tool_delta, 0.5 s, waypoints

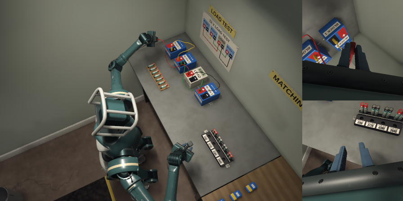R 106 1250 390, 39 75 53, 81 0 -59, 30. L -67 1218 1235, 36 69 63, 12 -70 71, 13. Base. Camera 1471, -8 87 49, 100 9 0

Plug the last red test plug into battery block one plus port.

R500500500 L466516596505477421487 B500500500
